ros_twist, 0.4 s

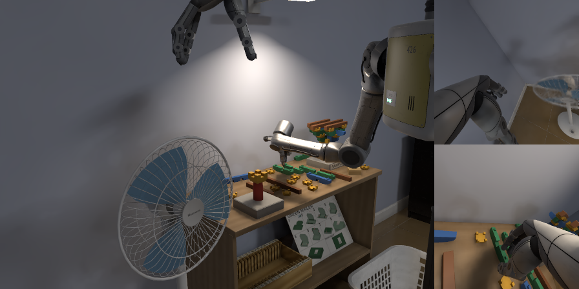R 310 -744 92, -6 -10 -99, -21 -97 11, 26, tips 15 30 134, 25 72 135, 7 72 135, -11 43 71. L 599 269 630, 0 0 -100, -100 0 0, 104, tips 9 10 133, 25 -112 135, 6 -113 135, -11 -113 131. Base. Camera 585 893 629, 3 -97 -26, -100 -2 -5

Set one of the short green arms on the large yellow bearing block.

right_twist: {linear: {x: -0.052, y: -0.051, z: -0.030}, angular: {x: -0.04, y: -0.05, z: -0.79}}
right_gripper: {position: 0.027}
right_thumb: {thumb_x: 0.000, thumb_y: 0.000, thumb_z: 0.000}
right_index: {index_x: 0.000, index_y: 0.000, index_z: 0.000}
right_middle: {middle_x: 0.000, middle_y: 0.000, middle_z: 0.000}
right_ring: {ring_x: 0.000, ring_y: 0.000, ring_z: 0.000}
left_twist: {linear: {x: 0.000, y: 0.000, z: 0.000}, angular: {x: 0.00, y: 0.00, z: 0.00}}
left_gripper: {position: 0.104}
left_thumb: {thumb_x: 0.000, thumb_y: 0.000, thumb_z: 0.000}
left_index: {index_x: 0.000, index_y: 0.000, index_z: 0.000}
left_middle: {middle_x: 0.000, middle_y: 0.000, middle_z: 0.000}
left_ring: {ring_x: 0.000, ring_y: 0.000, ring_z: 0.000}
cmd_vel: {linear: {x: 0.000, y: 0.000}, angular: {z: 0.000}}
